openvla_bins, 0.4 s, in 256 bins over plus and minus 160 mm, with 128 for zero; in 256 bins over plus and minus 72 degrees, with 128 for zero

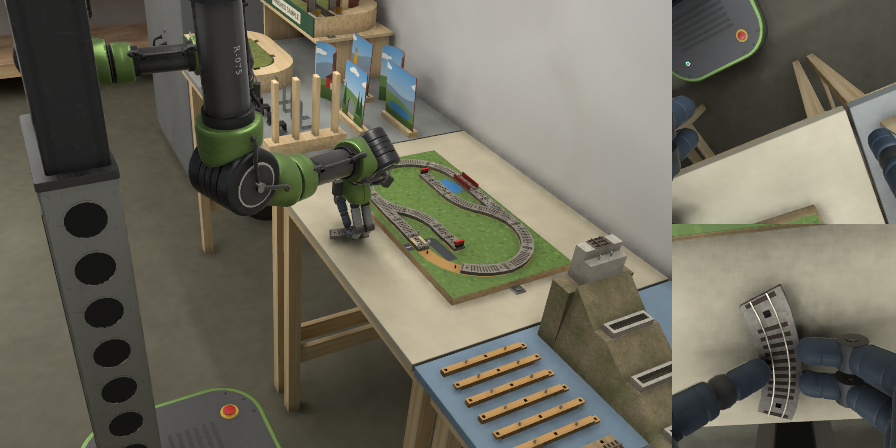R 31 16 1419, -5 82 57, 43 53 -73, 16, tips 0 -17 129, 12 16 131, -12 16 131. L -210 -195 1519, -5 83 56, 8 -55 83, 116, tips 0 67 145, 12 -66 146, -12 -66 146. Base. Camera 1663, 4 -83 -55

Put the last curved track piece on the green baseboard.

154 114 102 127 146 140 1 128 128 128 128 128 128 128 128 128 128 128 128 128 128 128 235 128 128 128 128 128 128 128 128 128 128 128 128
